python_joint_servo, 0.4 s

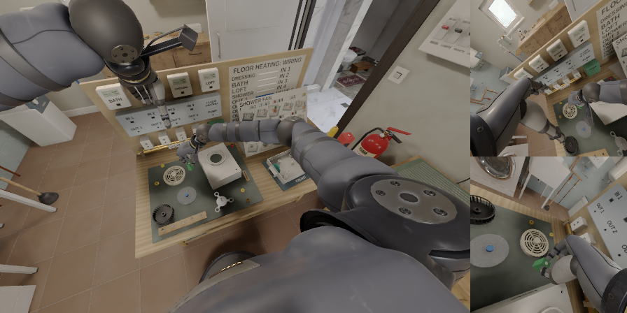R joints 65 25 -88 73 75 -38 -7, 601 -35 101, 0 0 -100, 57 82 1, 5, tips 18 33 124, 15 61 125, 7 45 63, -10 43 56, -22 42 51. L joints 105 16 -81 102 70 -97 83, 514 -21 460, 0 0 -100, -100 0 0, 96, tips 15 12 123, 21 -106 124, 4 -106 125, -13 -107 122, -28 -104 102. Torso joints 811. Base. Head -27 53. Camera 117 -34 715, 54 -28 -79, -45 -89 0
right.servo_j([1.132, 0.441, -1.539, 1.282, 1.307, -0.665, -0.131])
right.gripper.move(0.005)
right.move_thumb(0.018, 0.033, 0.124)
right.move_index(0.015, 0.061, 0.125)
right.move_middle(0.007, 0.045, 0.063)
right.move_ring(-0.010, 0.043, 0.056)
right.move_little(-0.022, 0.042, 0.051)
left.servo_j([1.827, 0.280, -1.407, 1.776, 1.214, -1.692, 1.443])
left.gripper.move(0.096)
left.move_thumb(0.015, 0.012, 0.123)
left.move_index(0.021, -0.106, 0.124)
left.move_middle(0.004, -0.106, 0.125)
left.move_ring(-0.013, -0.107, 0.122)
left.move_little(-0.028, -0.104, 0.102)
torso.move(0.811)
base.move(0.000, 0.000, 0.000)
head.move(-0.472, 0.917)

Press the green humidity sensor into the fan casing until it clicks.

right.servo_j([1.205, 0.472, -1.547, 1.360, 1.326, -0.717, -0.075])
right.gripper.move(0.000)
right.move_thumb(0.018, 0.045, 0.120)
right.move_index(0.017, 0.048, 0.121)
right.move_middle(0.006, 0.044, 0.063)
right.move_ring(-0.011, 0.043, 0.056)
right.move_little(-0.021, 0.041, 0.051)
left.servo_j([1.828, 0.280, -1.406, 1.775, 1.215, -1.693, 1.443])
torso.move(0.810)
